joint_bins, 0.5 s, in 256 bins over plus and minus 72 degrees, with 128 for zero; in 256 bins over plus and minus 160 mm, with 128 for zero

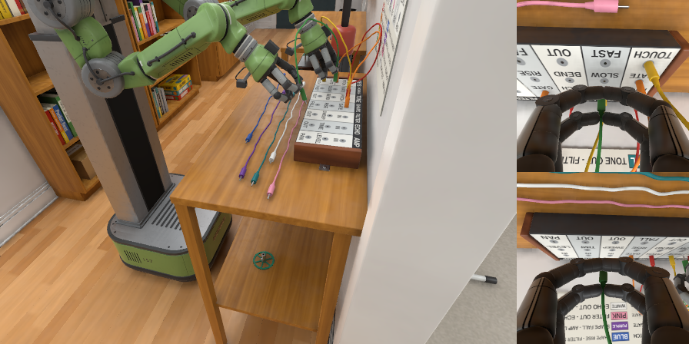R joints -16 -8 10 114 148 80 77, 570 -94 874, 76 7 -65, -9 100 0, 0, tips 19 -5 131, 18 4 132, -18 8 130, -18 -9 131. L joints -11 -5 50 63 21 -92 -51, 638 115 852, 53 0 -85, 0 100 0, 0, tips 19 5 131, 18 -4 132, -18 -11 130, -18 7 130. Torso joints 678. Base. Camera 687 -801 1183, -25 75 -61, 96 28 -4

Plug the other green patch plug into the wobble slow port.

128 128 128 128 128 128 128 0 128 128 128 128 128 128 128 128 128 128 128 128 129 129 127 127 128 130 127 0 128 128 128 128 128 128 128 128 128 128 128 128 128 128 128 128
